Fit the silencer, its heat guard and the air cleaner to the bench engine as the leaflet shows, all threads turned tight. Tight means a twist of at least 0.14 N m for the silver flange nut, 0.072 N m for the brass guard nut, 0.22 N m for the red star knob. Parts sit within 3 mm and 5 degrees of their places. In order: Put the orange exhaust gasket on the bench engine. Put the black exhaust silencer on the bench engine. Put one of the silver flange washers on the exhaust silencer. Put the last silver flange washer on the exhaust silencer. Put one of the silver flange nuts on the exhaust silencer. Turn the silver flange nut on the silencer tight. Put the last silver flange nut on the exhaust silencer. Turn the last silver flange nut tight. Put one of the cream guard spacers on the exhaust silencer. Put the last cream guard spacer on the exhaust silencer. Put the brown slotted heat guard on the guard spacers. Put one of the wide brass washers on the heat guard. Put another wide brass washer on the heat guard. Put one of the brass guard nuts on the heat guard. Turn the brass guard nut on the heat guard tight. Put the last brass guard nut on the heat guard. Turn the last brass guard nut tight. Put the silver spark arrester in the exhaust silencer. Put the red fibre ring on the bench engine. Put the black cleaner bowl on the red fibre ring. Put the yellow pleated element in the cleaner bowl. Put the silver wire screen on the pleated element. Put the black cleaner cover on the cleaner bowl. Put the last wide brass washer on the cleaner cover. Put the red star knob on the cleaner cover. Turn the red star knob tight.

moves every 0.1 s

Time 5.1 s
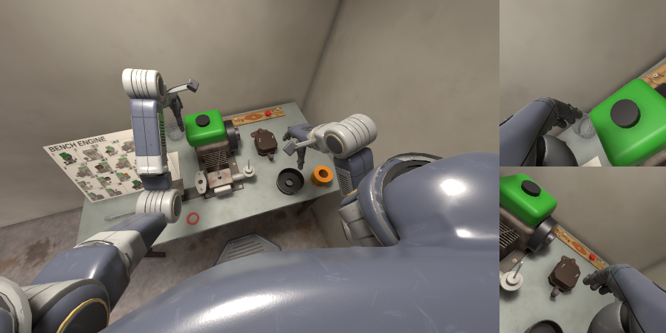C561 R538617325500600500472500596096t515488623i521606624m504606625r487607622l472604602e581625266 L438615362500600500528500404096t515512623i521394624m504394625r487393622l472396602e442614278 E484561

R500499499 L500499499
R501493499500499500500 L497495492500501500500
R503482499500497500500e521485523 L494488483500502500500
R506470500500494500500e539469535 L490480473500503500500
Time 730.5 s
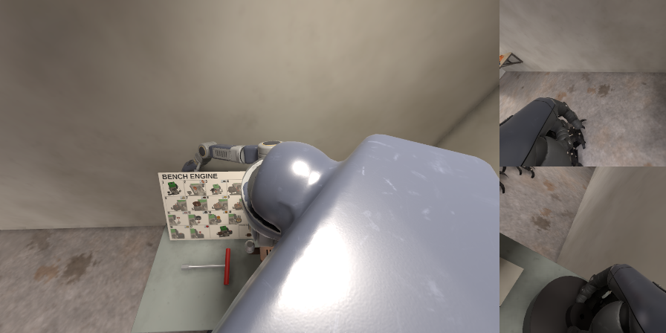C547 R430672383500600500401500514029t515526624i521569626m504571625r487565621l472566609e521597348 L394579163501600500579500439044t515494620i515412622m507456574r490460566l479461559e451588119 E438547

hold
R501498500t501509498i500494499
R501491500t500509498
R501482500t500510498
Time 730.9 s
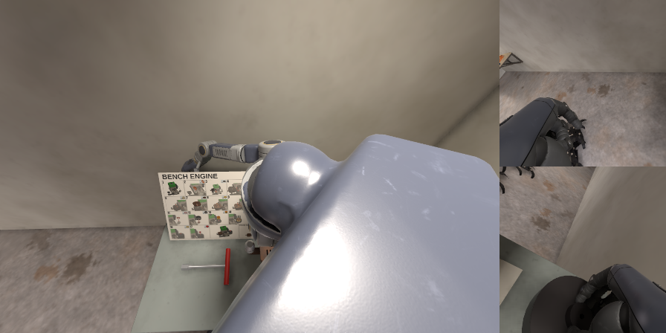C547 R430670383500600500401500514029t515526624i521569626m504571626r487565621l472566609e522596348 L394579163501600500579500439044t515494620i515412622m507456574r490460566l479461559e451588119 E438547

R501473499e507484506
R500466499t500508498i500495499m500496499e507481507
R501461500t500506499i500496499e507478508
R501457500t500504499i500497499m500497499e507476508
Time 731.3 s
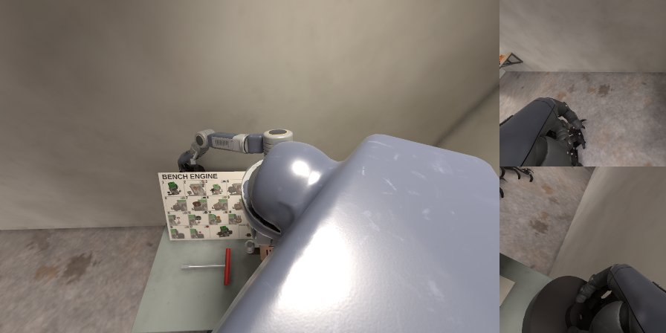C547 R430655384500600501401500514030t515525624i521569626m504571626r487564621l472566609e525588351 L394579163501600500579500439044t515494620i515412622m507456574r490460566l479461559e451589119 E438547

R501455500i499498499e506475507
R500455499t501503499e506476505
R500455499t501507498i500497499e503476505
R501455499t501511498i500495499m500496499e503477504
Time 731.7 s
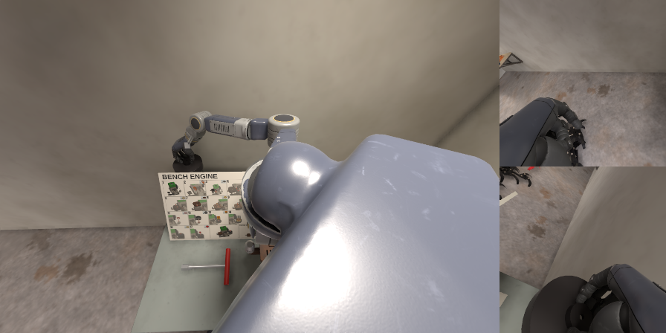C547 R430635383500600501401500514030t515525624i521569625m504571625r487564621l472566609e528577354 L394579163501600500579500439044t515494620i515412622m507456574r490460566l479461559e451589119 E438547

R501455500t501514497i500493499m500495499e503477503
R501455499t501514497e500478503
R501455499499501500500i499492498m500494498r500499500l500499500e500478502
R502456498499502500500t500512497e502475501
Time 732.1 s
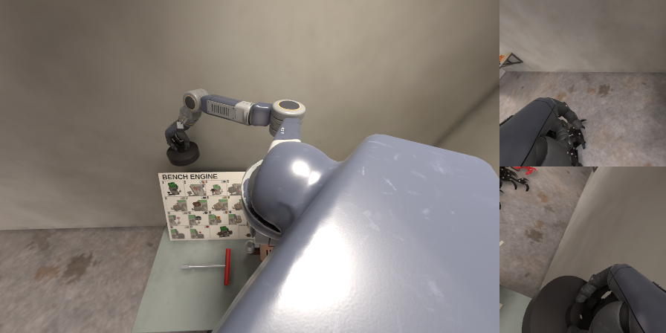C547 R430616383500600500401500515029t516526624i521569625m504571626r487564621l472566609e529567355 L394579163501600500579500439044t515494620i515412622m507456574r490460566l479461559e451589119 E438547

R509458495500507500500t500509498i500494498e511471498
R516461491500513500500i500495499m500495499
R524470486500517500500t500509498
R528479483500518500500t500510498i500494499
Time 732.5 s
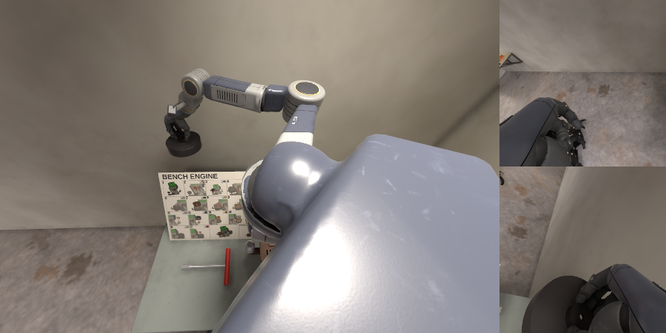C547 R437602380500600500405500532029t515526624i521569625m503571626r487564621l472565609e537554352 L394579163501600500579500439044t515494620i515412622m507456574r490460566l479461559e451589119 E438547

R530486482500518500500e529475486
R531490481500518500500
R533494480499517500500t500508498i499496499e528492485
R533498480499517500500t500507499m501496499e527498485
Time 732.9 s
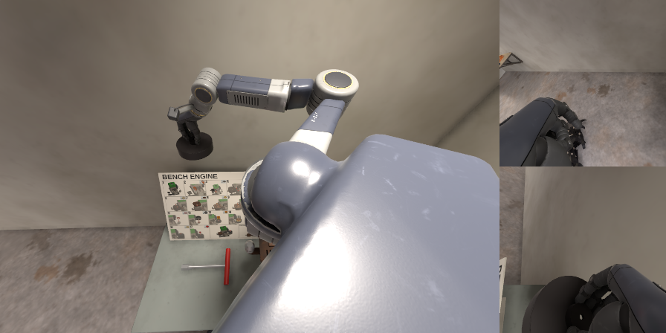C547 R452597370500600500419500559029t515525624i521569625m503570626r487564621l472565609e550546346 L394579163501600500579500439044t515494620i515412622m507456574r490460566l479461559e451589119 E438547

R529505483500514500500t500506499i499497500
R521509487500510500500t500505499
R511507493i500498500m500497499
Rt500504499
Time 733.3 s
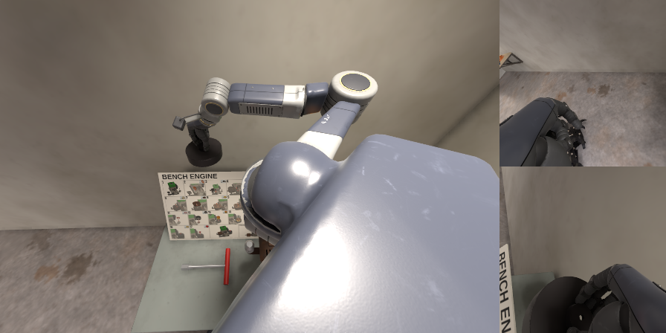C547 R459600366500600500427499569030t515524624i521569626m504570626r487564621l472565609e557546341 L394579163501600500579500439044t515494620i515412622m507456574r490460566l479461559e451589119 E438547

R501500500t500503499i500499499
hold
Rt500503500m500498499
Rt501508499i500497500m500497499
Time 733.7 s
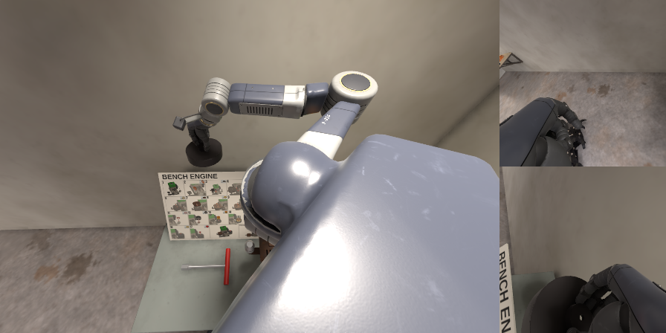C547 R459600366500600500427500568031t515524624i521569625m504570626r487564621l472565609e558546341 L394579163501600500579500439044t515494620i515412622m507456574r490460566l479461559e451589119 E438547

Rt501513497i500495499m501496498e500504501
Rt501516496i500493498m501495498e499515504
Rt500511498i500494499e500522505
Rt500509498i499495499e498518504
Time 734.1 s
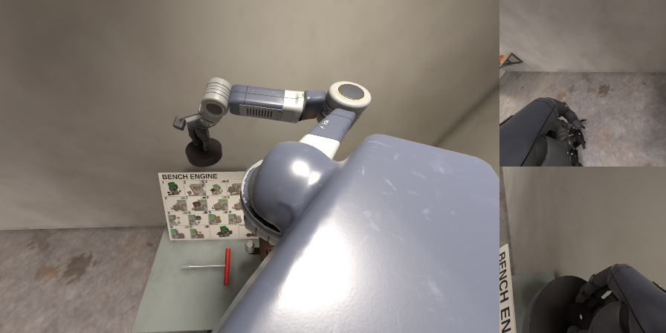C547 R459600366500600500427500568029t515526624i522569625m504571625r487564621l472565609e558552342 L394579163501600500579500439044t515494620i515412622m507456574r490460566l479461559e451589119 E438547

Rt500510498
Rt500509498m500495499
Rt500507498i500496499m500496499
Rt500506499i500497500
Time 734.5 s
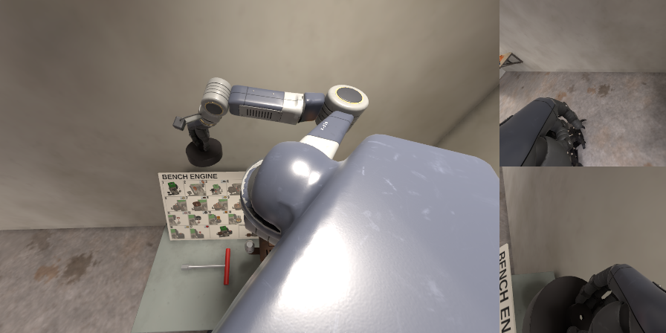C547 R459600366500600500427500568030t515525624i521569625m504571626r487564621l472565609e558554343 L394579163501600500579500439044t515494620i515412622m507456574r490460566l479461559e451589119 E438547

Rt500505499
R501499500t500507499
Rt500506499 B498499496
Rt500504499i500498499m500497499 B495498488
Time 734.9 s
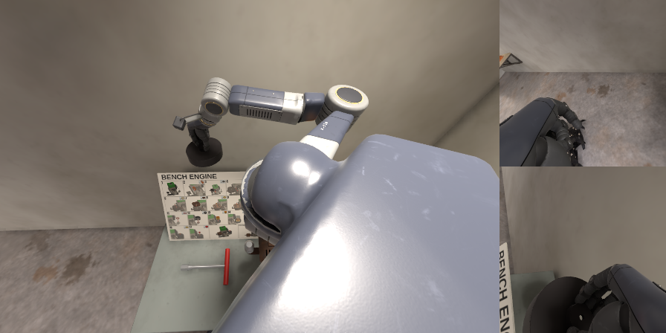C547 R459600366500600500427500568030t515525624i521569626m504570626r487564621l472565609e557554343 L394579163501600500579500439044t515494620i515412622m507456574r490460566l479461559e452589119 E438547

Ri500499499 B491497479
Rt500503499 B488497471
Rt501505499 B485496464
Rt501509498i500496499m500496499 B482495456
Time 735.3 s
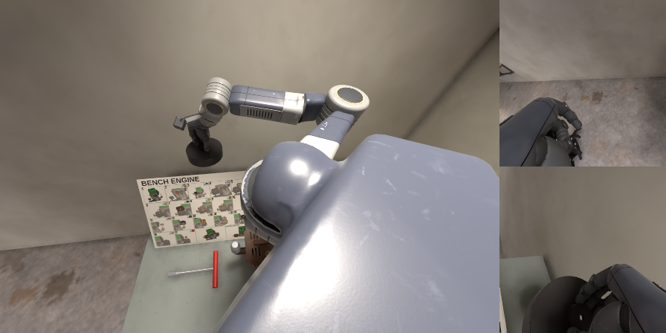C547 R460600366500600500427500568031t515524624i521569625m504570625r487564621l472565609e558554343 L394579163501600500579500439044t515494620i515412622m507456574r490460566l479461559e452589119 E438547

Rt501514497i499494499m500495499 B479494449
Rt501515497i499493499 B476493443
Rm501494498 B474493438
Rt500512498 B472493433
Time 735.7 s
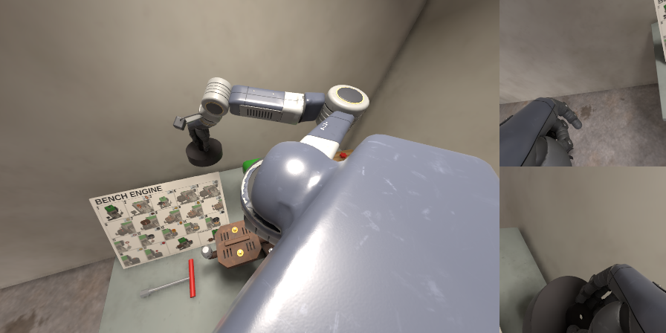C547 R460600366500600500427500568029t516526624i521569626m504571626r487564621l472565609e553554344 L394579163501600500579500439044t515494620i515412622m507456574r490460566l479461559e453589117 E438547

Rt500508498i500494499m501494498 B470492428
Rt500506499i500496499m500495499 B468491425
Rt500505499i500497499m500496499 B467492422
Rt500504499i500498500 B466492421
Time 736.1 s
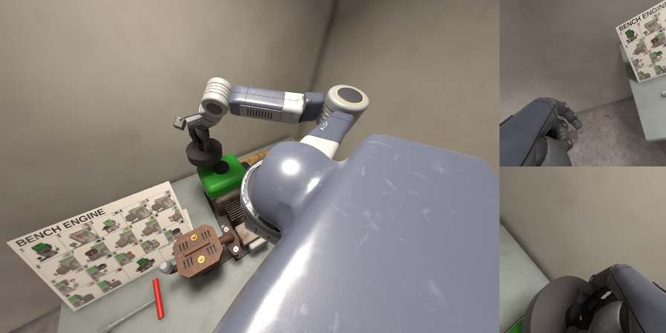C547 R459600366500600500427500568030t515525625i521569625m504570626r487564621l472565609e552554344 L394579163501600500579500439044t515494620i515412622m507456574r490460566l479461559e453589117 E438547

Rt499503499i500499500 B466492420
Rm500497499 B467491420
Rt500502499 B467491420
B467492423
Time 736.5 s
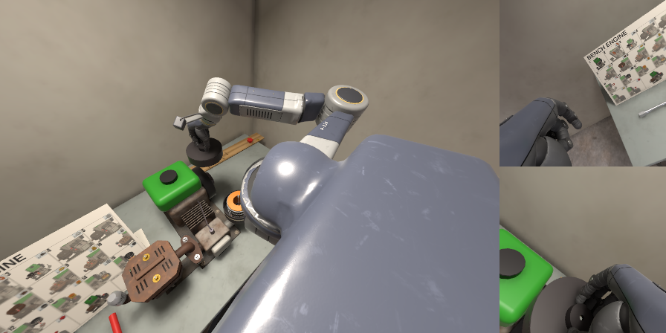C547 R459600366500600500427500568031t515524624i521569626m503570626r487564621l472565609e552554344 L394579163501600500579500439044t515494620i515412622m507456574r490460566l479461559e452589117 E438547

Rt500502500 B468492426
Rt500506499 B470492429
Rt500511498i500496499m501497499 B472493433
B475494438
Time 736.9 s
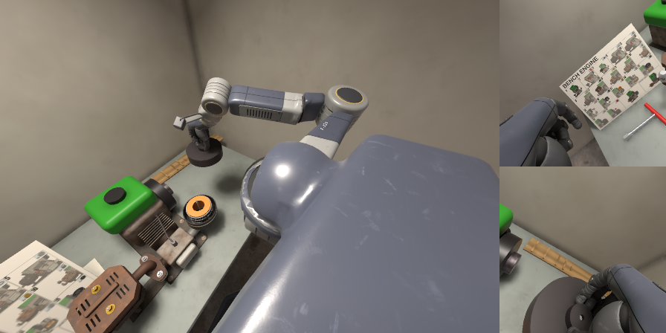C547 R459600366500600500427500568029t515525624i521568626m504570626r487564621l472565609e553554344 L394579163501600500579500439044t515494620i515412622m507456574r490460566l479461559e452589118 E438547

Rt500508499m501496499r500499500 B477494444
Rt500506499i499497499 B479494451
Rt501505499i499498499m500496499 B482495458
Rt501504499i499499500 B486496465
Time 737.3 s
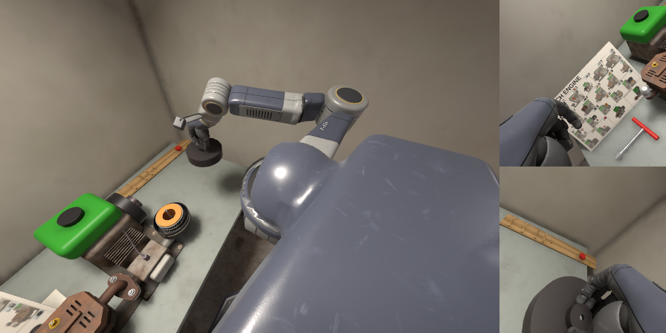C547 R459600366500600500427500568030t515525624i521568625m504570626r487563621l472565609e555554344 L394579163501600500579500439044t515494620i515412622m507456574r490460566l479461559e451589118 E438547

Rt501503499i500499500m500497499 B489496472
Rt500504499 B492497481
B496499489
Rt500507499i500497499m500496499
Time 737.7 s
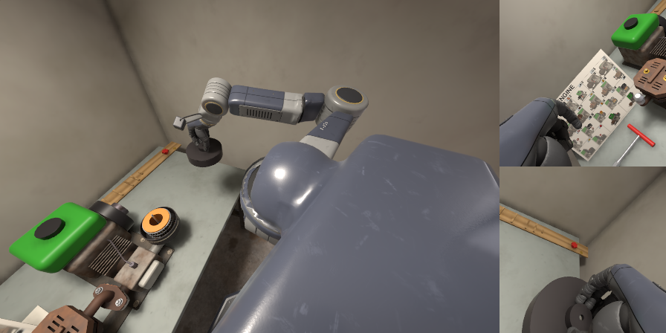C547 R459600366500600500427500568030t516524624i521569626m504570626r487563621l472565609e557554343 L394579163501600500579500439044t515494620i515412622m507456574r490460566l479461559e451589119 E437547

Rt500508498
hold
hold
Rt500509498i500496499m501495498
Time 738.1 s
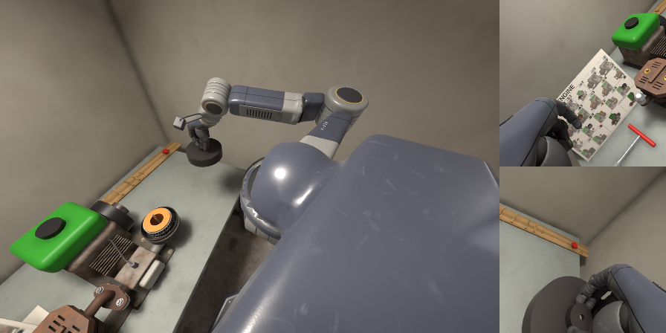C547 R459600366500600500427500568029t516525624i521569625m504570626r487563621l472565609e558554343 L394579163501600500579500439044t515494620i515412622m507456574r490460566l479461559e451589119 E438547

Rt500511498i499494499
Rt500512497m501494498
Rt500513497
Rt500511498i500495499
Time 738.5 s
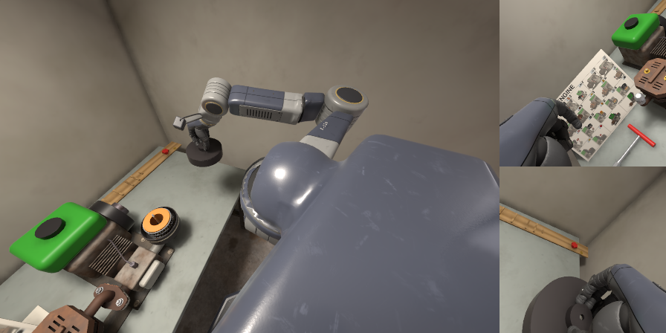C547 R459600366500600500427500568029t515526624i521568625m504570626r487563621l472565609e558554343 L394579163501600500579500439044t515494620i515412622m507456574r490460566l479461559e451589119 E438547

Rt500510498
Rm500495498 E505500
E523500
E552500
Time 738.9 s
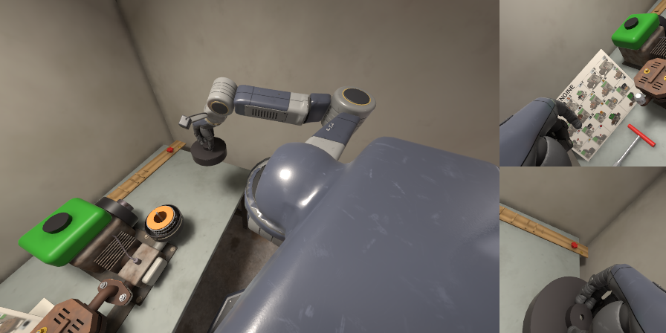C547 R467600368500600500431500572029t515526624i521568625m504570625r487563621l472565609e564554340 L391579169501600500576500435044t515494620i515412622m507456574r490460566l479461559e445589122 E441547

E585500
E614500
E634500
E643500
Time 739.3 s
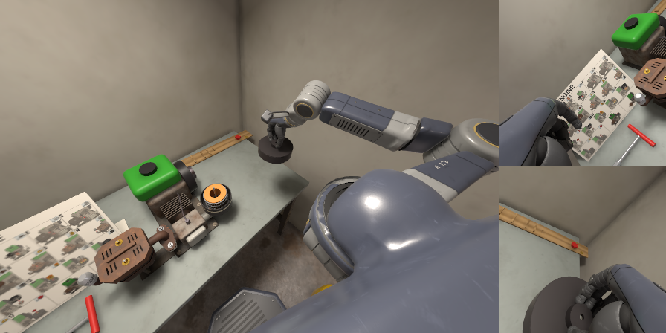C547 R537600368500600500474500596029t515526624i521568625m504570625r487563621l472565609e609554297 L376579230501600500536500407044t515494620i515412622m507456574r490460566l479461559e401589162 E469547

E641500
E627500
E602500
E569500
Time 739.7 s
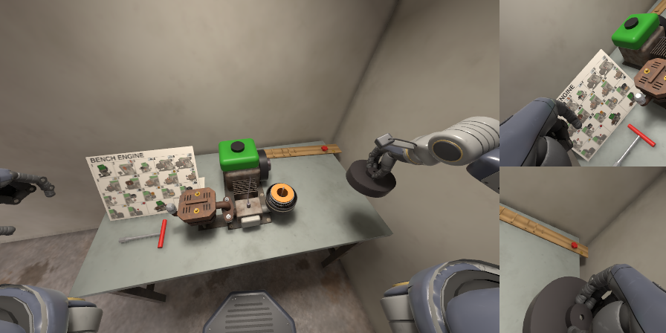C547 R604600331500600500527500596029t515526624i521568625m504570625r487563621l472565609e629554233 L394579294501600500483500401044t515494620i515412622m507456574r490460566l479461559e382589223 E500547

hold
hold
hold
hold
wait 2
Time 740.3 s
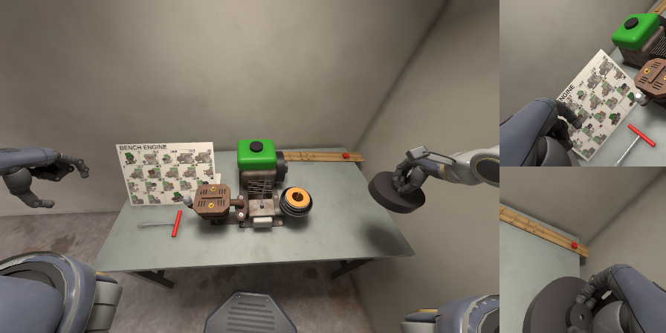C547 R612600322500600500535500594029t515526624i521568625m504570625r487563621l472565609e629554222 L400579303501600500475500403044t515494620i515412622m507456574r490460566l479461559e382589234 E505547

hold
R494497500500499500500t500508498i499497499m500495499
R487496502500498500500t500507499
R479496505500496500500t500506499i500498500m500496499
